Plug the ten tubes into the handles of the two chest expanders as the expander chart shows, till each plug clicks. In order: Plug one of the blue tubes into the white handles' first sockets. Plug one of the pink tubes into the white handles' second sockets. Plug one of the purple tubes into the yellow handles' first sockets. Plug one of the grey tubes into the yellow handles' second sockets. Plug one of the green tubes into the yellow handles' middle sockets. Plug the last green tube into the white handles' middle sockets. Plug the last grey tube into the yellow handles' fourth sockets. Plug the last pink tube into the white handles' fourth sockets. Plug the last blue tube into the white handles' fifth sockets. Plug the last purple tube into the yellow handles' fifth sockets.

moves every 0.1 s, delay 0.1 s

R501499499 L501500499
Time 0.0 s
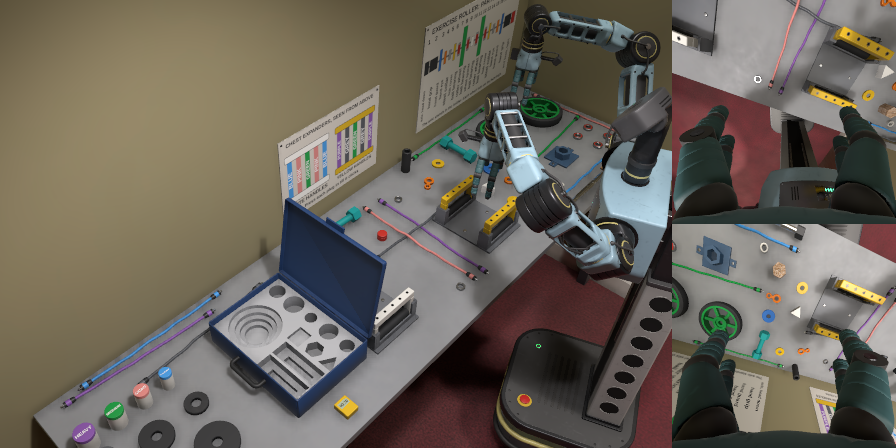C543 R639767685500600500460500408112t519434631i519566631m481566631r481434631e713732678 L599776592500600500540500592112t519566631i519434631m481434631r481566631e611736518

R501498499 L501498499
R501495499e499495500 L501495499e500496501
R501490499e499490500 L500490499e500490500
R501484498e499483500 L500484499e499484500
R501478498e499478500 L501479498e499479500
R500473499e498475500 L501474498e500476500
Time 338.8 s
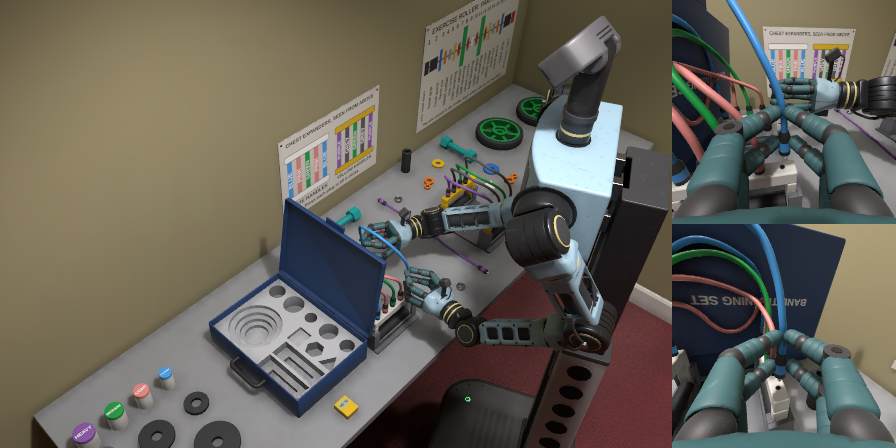C543 R519820573410499455456492589000t518492632i519508632m481508631r481484631e630781573 L547819542439500579579502561001t519507631i519490632m481489630r481513631e629770465

hold
L501500499
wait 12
R499500500 L500501500
R499501499 L499501499
R498502499 L499502499
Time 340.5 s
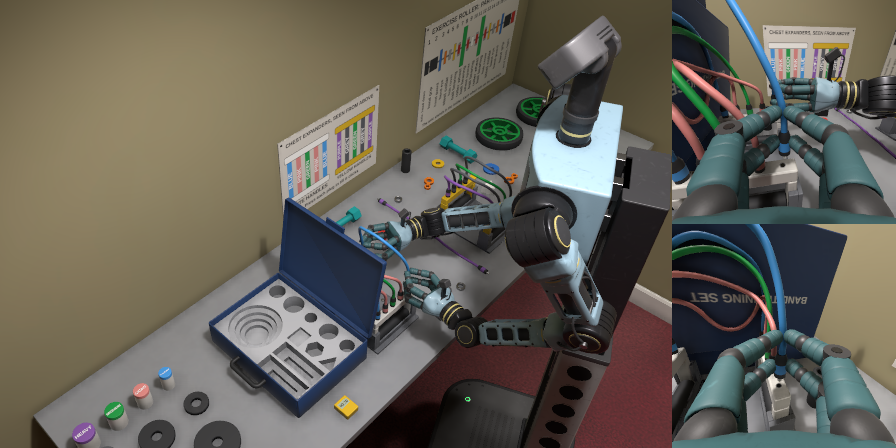C543 R519820572410500455456492589000t518492632i519508631m481508631r481484631e629781573 L547820542439500579579502561001t519507631i519490632m481489630r481513631e629770465

R498502498 L499502499
hold
hold
hold
hold
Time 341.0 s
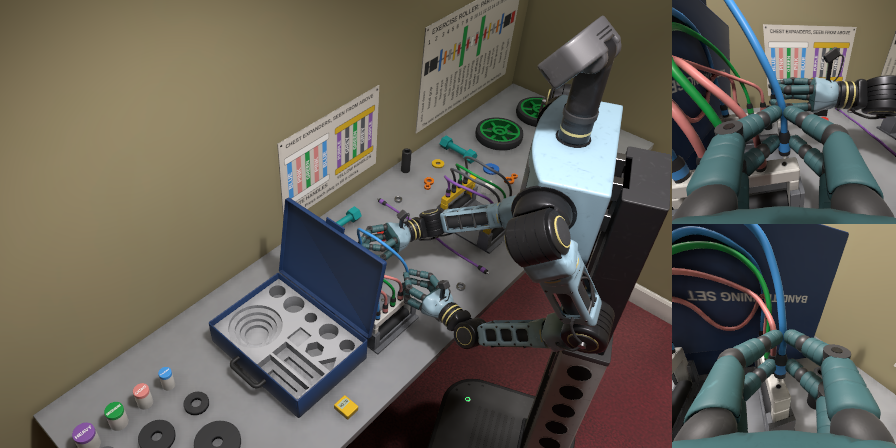C543 R518821572410500455456492589000t518491632i519508631m481508631r481484631e628781573 L547821542439500579579502561001t519507631i519490632m481489630r481513631e628771465

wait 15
R502502500500500503500 L501502498503500502500
R503504500500500506500 L502504497505500503500
R503505500 L502505498
R502505500500500503500 L501505499502500502500
R501506500 L500505500
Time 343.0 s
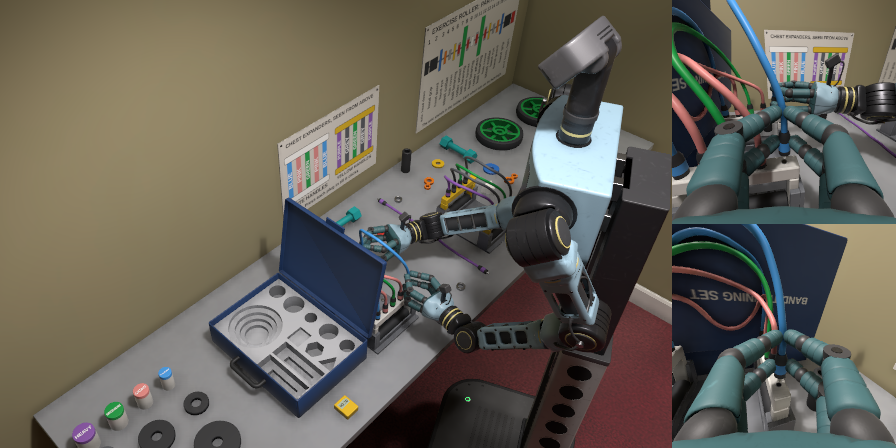C543 R519822572411495455456490589000t518491632i519508631m481508631r481484631e626781574 L547822541439496579579501561001t519507631i519490632m481489630r481513631e627772467

R501506500 L500506499500500500500
R500506500 L500507500
R500507500501500499500 L500507499499500499500
R500506500 L500506500
hold
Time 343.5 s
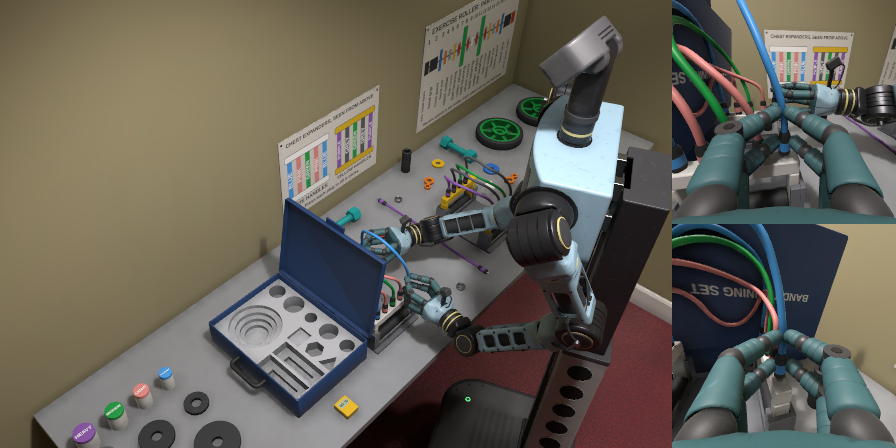C543 R519824572411494455456490589000t518491632i519508631m481508631r481484631e624780575 L547824541439495579579502561001t519507631i519490632m481489630r481513631e626772468

hold
hold
hold
R500505500 L499506500
R500508500500500498500 L500508500
R500509500 L500509500499500498500
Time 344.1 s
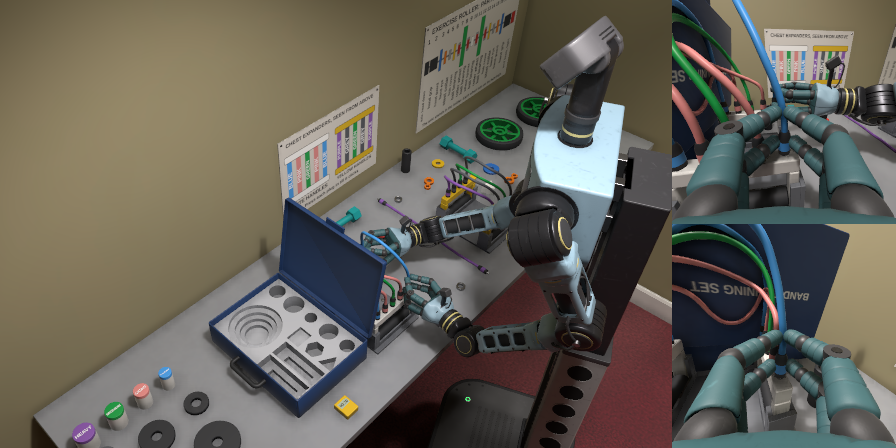C543 R519825572411495455456489589000t518491632i519508631m481508631r481484631e623780575 L548824541439495579579502561001t519507631i519490632m481489630r481513631e625773468

R500510501501500498500 L499510500498500498500
hold
R500507501
hold
hold
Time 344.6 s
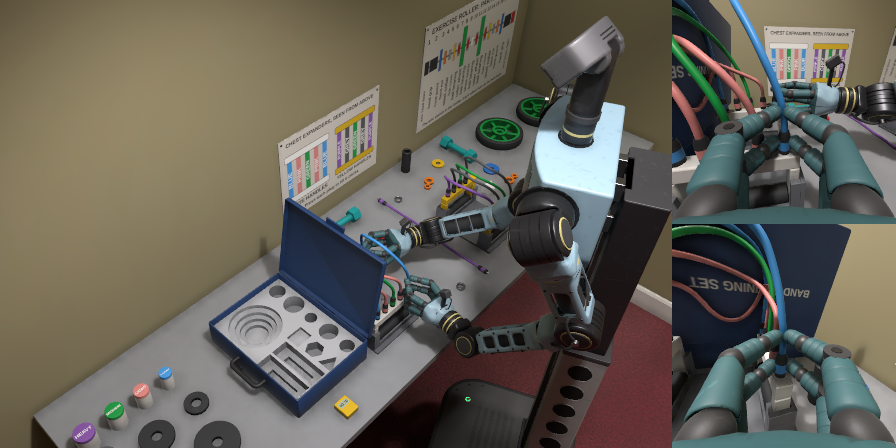C543 R519826572411495455456489589000t518491632i519508631m481508631r481484631e622780575 L548826541439496579579502561001t519507631i519490632m481489630r481512631e625773469

R500505500
R500504500i500462471m500463472r500539475 L500505500t500474483i500539471
R500503500500500499500t500519488i500472481m500472482r500531483 L500503500500500499500t500482489i500530481m500528483r500471483
R500502500500500500500t500503496i500493494m500493495r500512495 L500502500t500499497i500508494m500508495r500491495
R500501500t500491500i500510500m500510500r500498500 L500501500500500500500t500511500i500492499m500493500r500506500
R501500500t500489500i500513500m500512500r500496500 L501500499t500513500i500489499m500491500r500508500
